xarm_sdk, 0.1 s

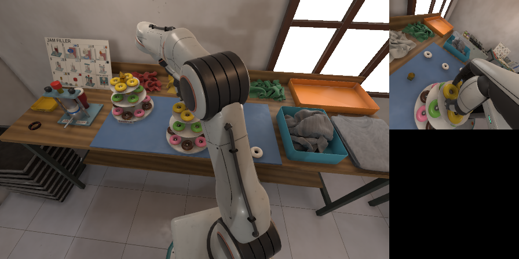R 619 15 219, -1 1 -100, -37 -93 0, 30, tips 22 29 176, 22 101 178, 9 61 102, -14 58 91, -30 56 82. Base. Camera 17 139 725, 63 -15 -76, -23 -97 0
arm.set_servo_cartesian([619.5, 14.6, 219.1, -180.0, 0.8, -21.8])
arm.set_gripper_position(188)
arm.move_thumb(21.6, 29.5, 176.5)
arm.move_index(21.5, 100.6, 178.1)
arm.move_middle(9.3, 61.3, 101.9)
arm.move_ring(-14.0, 57.5, 90.7)
arm.move_little(-30.4, 56.1, 81.9)
base.move(0.0, 0.0, 0.0)

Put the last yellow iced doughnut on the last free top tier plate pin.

arm.set_servo_cartesian([619.3, 14.6, 210.2, -179.9, 0.8, -21.7])
arm.set_gripper_position(177)
arm.move_thumb(21.7, 31.1, 176.3)
arm.move_index(21.6, 99.0, 177.8)
arm.move_middle(9.3, 61.5, 101.9)
arm.move_ring(-14.0, 57.6, 91.0)
arm.move_little(-30.1, 56.2, 81.8)
base.move(0.0, 0.2, 0.0)
